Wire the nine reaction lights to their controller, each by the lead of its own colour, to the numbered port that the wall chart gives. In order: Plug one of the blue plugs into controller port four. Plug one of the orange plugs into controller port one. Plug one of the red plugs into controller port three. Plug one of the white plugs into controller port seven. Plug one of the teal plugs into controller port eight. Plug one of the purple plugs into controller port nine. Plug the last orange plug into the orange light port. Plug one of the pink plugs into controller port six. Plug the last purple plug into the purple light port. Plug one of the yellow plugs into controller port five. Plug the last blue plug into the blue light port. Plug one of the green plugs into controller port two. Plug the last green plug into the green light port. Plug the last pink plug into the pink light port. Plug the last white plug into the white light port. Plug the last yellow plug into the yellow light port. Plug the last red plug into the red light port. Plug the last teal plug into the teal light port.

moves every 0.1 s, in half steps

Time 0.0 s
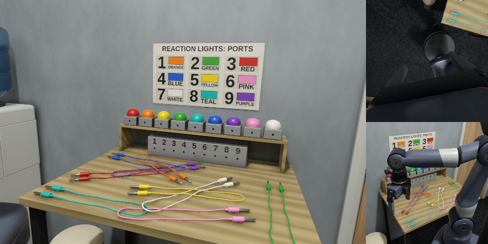C511 R358500377501600500597499523110e414428314

R502500501
B500497496
B500491485
B500482471
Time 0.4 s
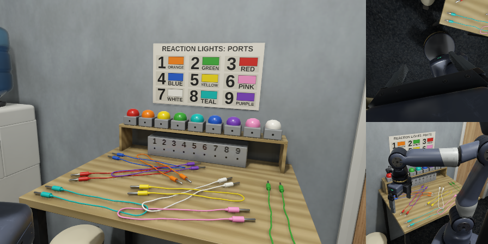C511 R363500379501600500598499520110e416428314

B499473457
B498466446
B498460436
B498457431
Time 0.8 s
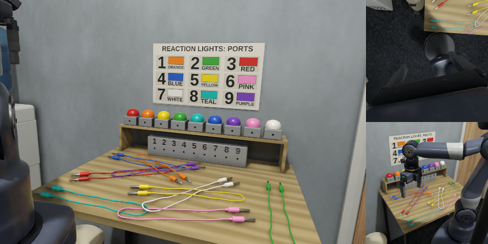C511 R392500389501600500600499503110e431428316

B497455427
R501498498 B497455428
B498458432
B498461437
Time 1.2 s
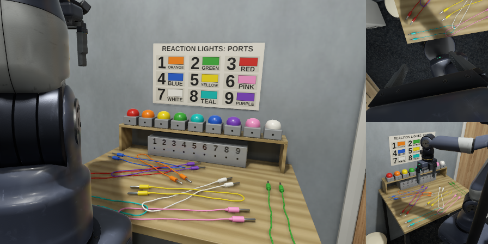C511 R425500394501600500599499484110e452428314

B498468448
B499474458
B500483473
B500492487
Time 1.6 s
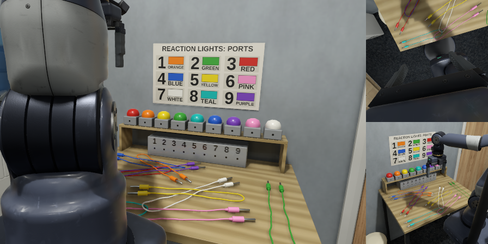C511 R447500393500600500596500471110e464428311

hold
hold
hold
hold
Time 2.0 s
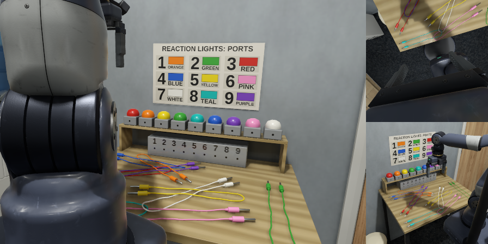C511 R448500393501600500596499471110e464428311

R509502508508500498460
R520504521518500495460
R536508536530500491460
R551510550542500487460
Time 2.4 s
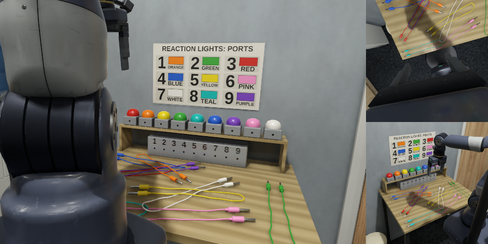C511 R453502399505598516596500471086e465429308

R559510559550500486460
R562510563554500483460
R560508562553500485460
R556506557550498486462
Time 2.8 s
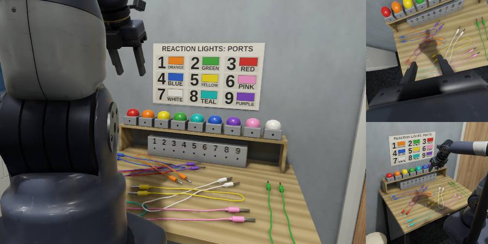C511 R466504413515584552596500471050e464430301

R542504542537500488500
R526500527524500492500
R514500512
hold
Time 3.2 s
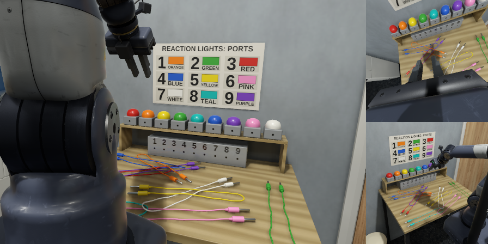C511 R470504417518575564596500472026e463430300

hold
hold
R502502501
R502508501e500508500
R500516500e500518500
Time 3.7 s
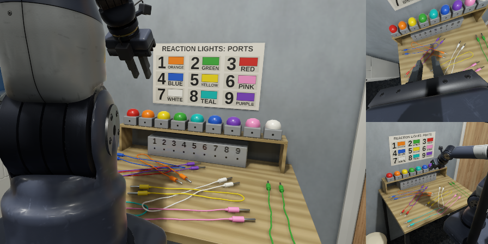C511 R470506417519575564596500472026e463430300

R500524500e501528498
R500532500e501536498
R503542499e500540500
R503548499e501540503
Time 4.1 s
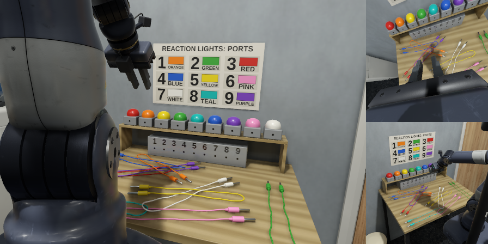C511 R470514417519575564596500472026e463438300

R500552500e499540504
R500546500e501540503
R501542498e500540500
R501538498e501540498
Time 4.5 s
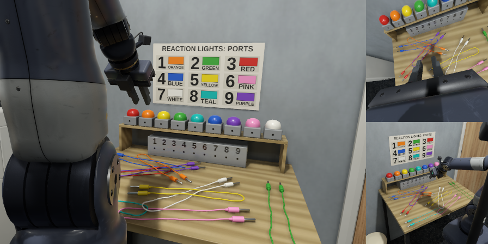C511 R470523417519575564596500472026e463447301

R502536501e501540498
R502540501e500542500
R500544500e500542500
R501542498e501542498
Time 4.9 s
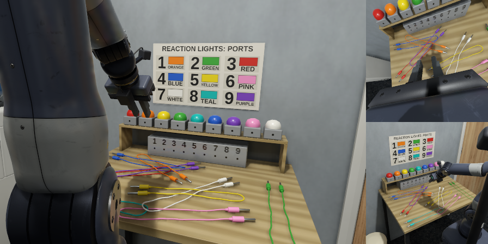C511 R470532417519575564596500472026e463456301

R501540498e500542500
R502540501e500542500
R502542501e500542500
R500540500e501542498
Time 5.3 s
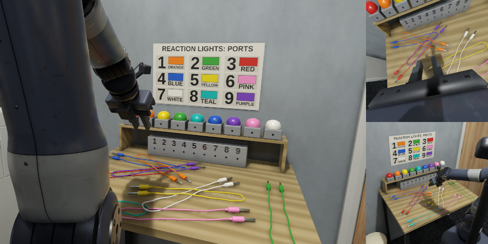C511 R470542417519575564596500472026e463465301

R501540498e501542498
R501542498e500542500
R500542500e500540500
R500540500e500540500
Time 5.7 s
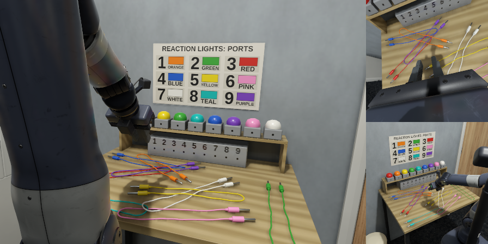C511 R470550417519575564596500472026e463474301

R502540501e500540500
R502540501e500540500
R500540500e500540500
R501540498e501542498
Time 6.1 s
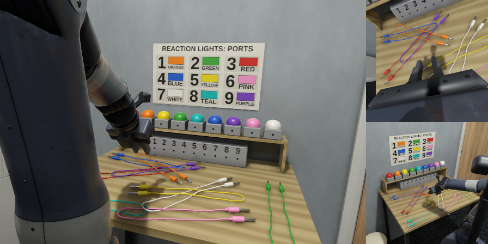C511 R470559417519575564596500472026e463483301

R501540498e499542497
R502540501e501542498
R500536500e499542497
R500528500e500542493
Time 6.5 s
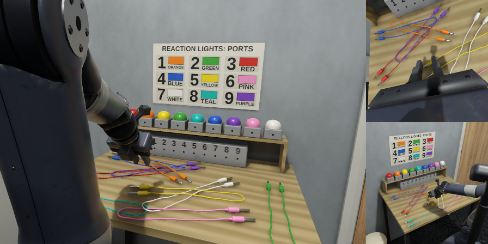C511 R470569417519575564596500472026e463492301

R501520498e501530496
R503510499e499514497
hold
hold
hold
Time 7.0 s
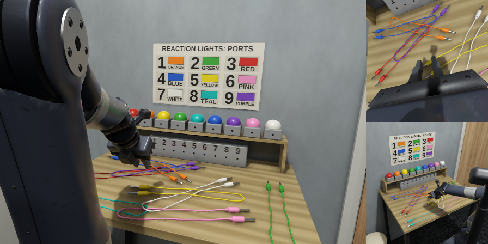C511 R470570417519575564596500472026e463496300

R494502513500494500507
R484504531500486500500
R474508557500476500500
R465512578500466500500
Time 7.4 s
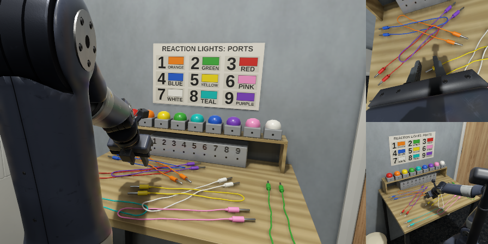C511 R466572426510575566599500485033e463495307

R458512588500460500500
R456512591502458501500
R454512594502458501500
R454512594503458499500
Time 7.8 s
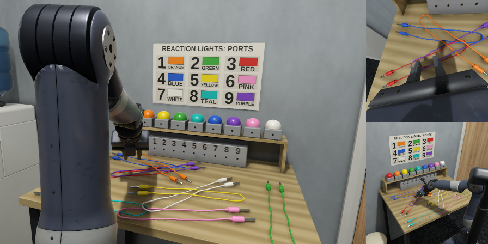C511 R456575446490575565599500515033e462495328

R455510593503456499500
R456510591502456501500
R456510591502456501500
R456510588500458500500
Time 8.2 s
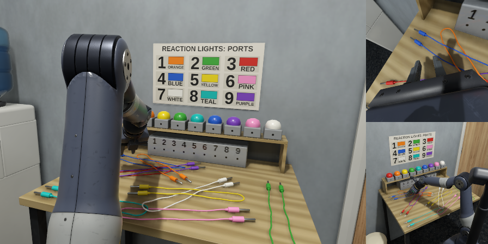C511 R447578466470575559589500546033e463499350

R456512588500458500500
R456512588502458501500
R458510585502458501500
R463508577502462501500
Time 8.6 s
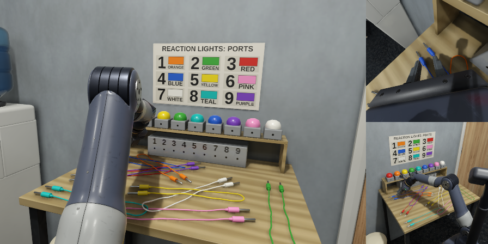C511 R438580483455575548573500568033e463512373

R471506558502472501500
R481504536502482501500
R493500514
hold
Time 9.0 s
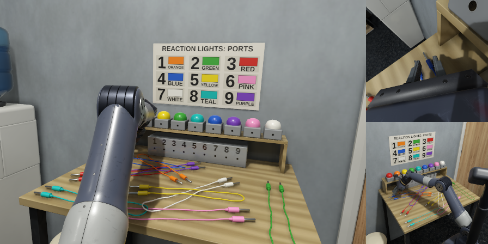C511 R434582492448575541562500579033e463522384

R501496498500500500500
hold
hold
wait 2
R502496497
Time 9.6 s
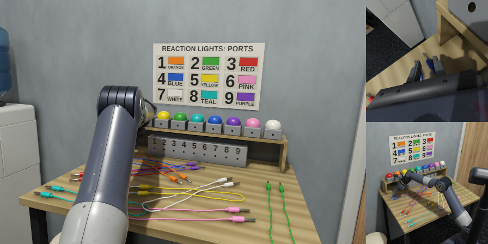C511 R434582493448575541562500579033e463522385

R502494497
hold
hold
hold
R502510497
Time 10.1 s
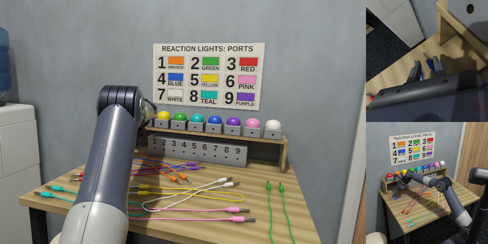C511 R434582492448575541562500579033e463521384

R504522498
R504528498
R502528497
R501526498
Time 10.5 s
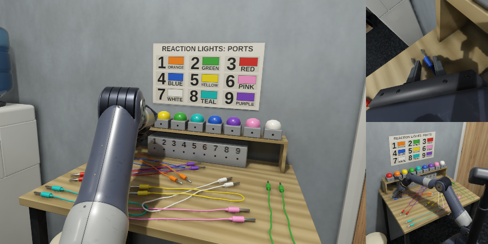C511 R434588492448575541562500579033e464522385

R501520498500500500467
R501512498
hold
hold
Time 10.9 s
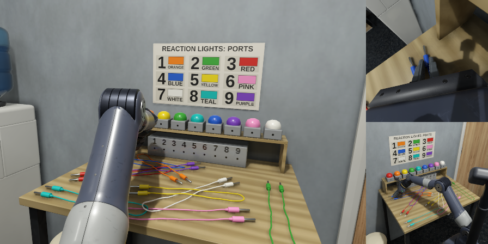C511 R435590492448575541562500579013e464523386

hold
hold
R502494497
R502480497
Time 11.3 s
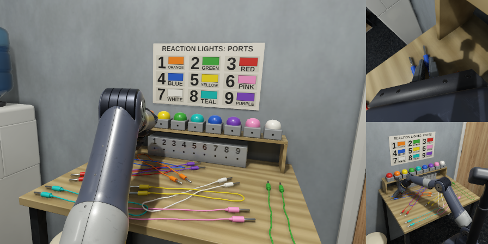C511 R435590492448575541562500579013e464523386

R505464496502502501500
R521456490502510501500
R543456483500522500500
R572468476500540500500
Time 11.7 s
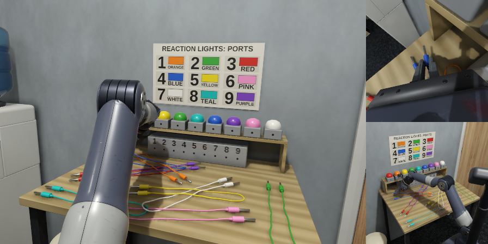C511 R441581490453575547571500571013e465518381

R596484468500556500500
R609492462500562500500
R613494460498562499500
R614494458498564499500
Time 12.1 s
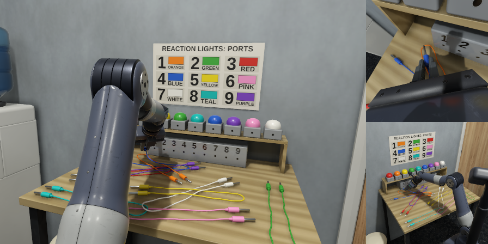C511 R465579482479575563595500532013e468508367

R615494457498566499500
R613494457498564499500
R610494458500562500500
R596500468500556500500
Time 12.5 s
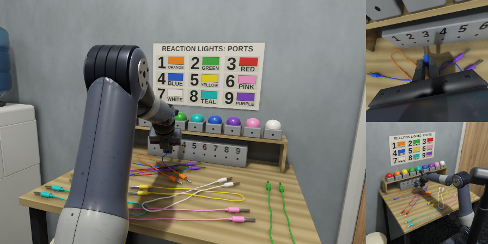C511 R486578474506575566600501491013e469503357

R574506482499544497500
R552516501499526497500
R529520514
R513516513
